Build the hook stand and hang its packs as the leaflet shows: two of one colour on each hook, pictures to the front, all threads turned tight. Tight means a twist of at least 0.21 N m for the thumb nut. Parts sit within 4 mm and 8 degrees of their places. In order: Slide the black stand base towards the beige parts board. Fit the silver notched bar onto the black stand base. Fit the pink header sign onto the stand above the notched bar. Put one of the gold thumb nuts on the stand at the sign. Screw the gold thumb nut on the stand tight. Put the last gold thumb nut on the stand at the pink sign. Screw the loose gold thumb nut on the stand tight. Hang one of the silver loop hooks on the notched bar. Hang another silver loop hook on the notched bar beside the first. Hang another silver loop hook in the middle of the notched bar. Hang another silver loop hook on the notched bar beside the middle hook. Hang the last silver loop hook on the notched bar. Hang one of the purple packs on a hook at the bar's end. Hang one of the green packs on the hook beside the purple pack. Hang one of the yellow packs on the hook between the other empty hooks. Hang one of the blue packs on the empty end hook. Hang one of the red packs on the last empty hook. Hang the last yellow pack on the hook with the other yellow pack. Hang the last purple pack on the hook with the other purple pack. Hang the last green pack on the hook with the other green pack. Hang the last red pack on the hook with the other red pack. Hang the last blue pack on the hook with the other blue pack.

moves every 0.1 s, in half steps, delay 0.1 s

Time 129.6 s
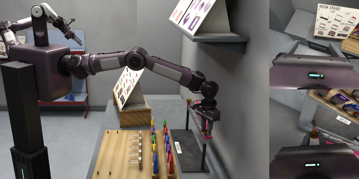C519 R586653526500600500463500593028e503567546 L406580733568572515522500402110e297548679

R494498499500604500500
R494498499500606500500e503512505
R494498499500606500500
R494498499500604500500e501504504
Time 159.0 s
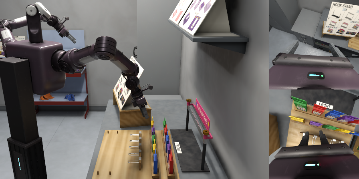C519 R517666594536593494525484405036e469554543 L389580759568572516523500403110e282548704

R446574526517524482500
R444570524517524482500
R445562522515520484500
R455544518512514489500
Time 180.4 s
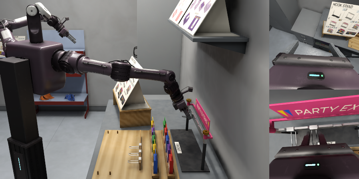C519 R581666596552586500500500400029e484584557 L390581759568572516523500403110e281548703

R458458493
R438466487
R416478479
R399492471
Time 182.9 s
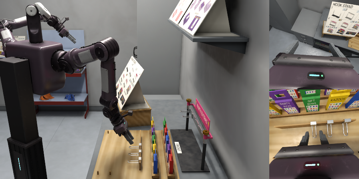C519 R498689568552585499497500400037e470555544 L389581759568572516523500403110e282548704

hold
hold
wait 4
R506512499
R516526499500502500500
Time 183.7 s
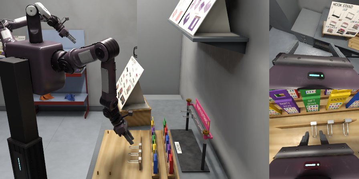C519 R499689568552585498497500400037e470556544 L389581759568572516523500403110e282548704

R520536500
R522538499
R518532498
R512520497
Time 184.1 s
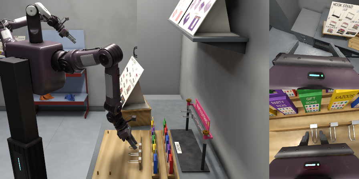C519 R504697569552585498496500400037e474563545 L389581759568572516523500403110e282548704

R503508497
R498502498
hold
R498498498500500500475
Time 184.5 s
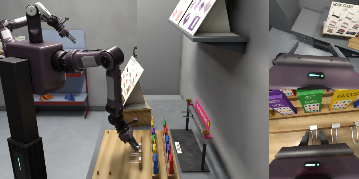C519 R505700568552585498496500400037e475566546 L389581759568572516523500403110e282548704

hold
hold
hold
hold
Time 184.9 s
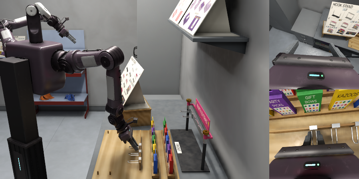C519 R505700568552585498496500400019e475565546 L389581759568572516523500403110e282548704

hold
hold
R498500498500500500492
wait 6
R498478498
R500456500
R511434502
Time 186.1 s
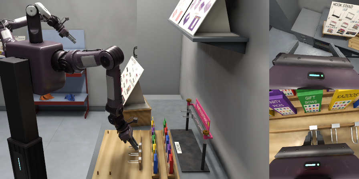C519 R505698568552586498496500400019e474564545 L390581759568572516523500403110e282548704

R528420504
R544414507
R561414507500498500500
R575422508
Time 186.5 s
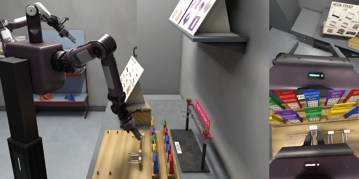C519 R511682569552585498496500400019e465551542 L389580759568572516523500403110e282548704

R586434510
R596452510
R603464511500498498500
R605472510
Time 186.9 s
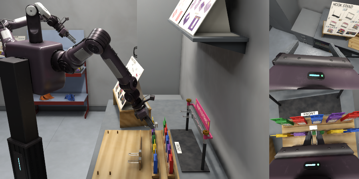C519 R530668572552586498497500400019e462546541 L389581759568572516523500403110e282548704

R605474510
R605474510500498500500
R603474511
R601476511
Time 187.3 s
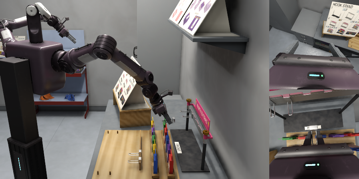C519 R554662575552586499499500400019e469554543 L390581759568572516523500403110e282548704

R594480508500498498500
R571484507
R546488504
R520492500
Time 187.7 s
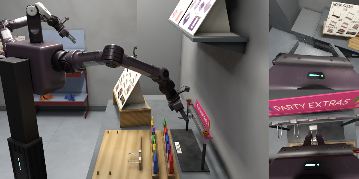C519 R574659577552586500500500400019e477565548 L390581759568572516523500403110e281548704

R502494500
hold
hold
hold
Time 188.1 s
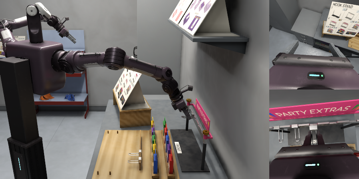C519 R577658578552585500500500400019e478567549 L389581759568572516523500403110e281548703

hold
hold
hold
hold
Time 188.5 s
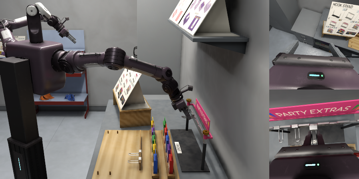C519 R577658578552585500500500400019e478567549 L389581759568572516523500403110e281548704

hold
R496496499
R494496499
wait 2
R497496497
hold
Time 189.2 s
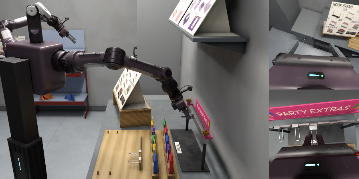C519 R577658578552585500500500400019e478567549 L389581759568572516523500403110e281548704

R500498498
R508504500500500502500
R518508500501500504500
R516510499
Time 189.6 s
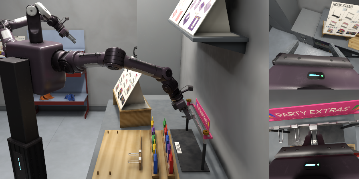C519 R578658577552586500500500400019e479568550 L389580759568572516523500403110e281548704

R508510498
R504504499
R502498498
R500498498
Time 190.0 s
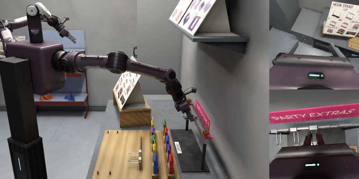C519 R581661577550586500500500400019e480572551 L390581759568572516523500403110e281548704

R502500500
R500502500
R498506500
R498514498
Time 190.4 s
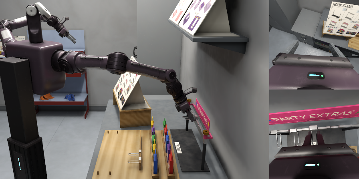C519 R582661577551586500500500400019e481574552 L389580759568572516523500403110e281548704

R498518498
R496518499499500496500
R496516499
R496508499502500498500
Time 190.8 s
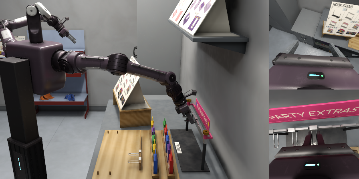C519 R582665577551586500500500400019e481575552 L389581759568572516523500403110e281548704

hold
hold
hold
R498496498500500500510
hold
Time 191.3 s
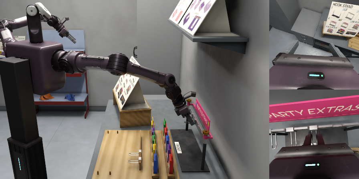C519 R582666577552585500500500400019e481575552 L389581759568572516523500403110e281548704

hold
hold
R496498501
hold
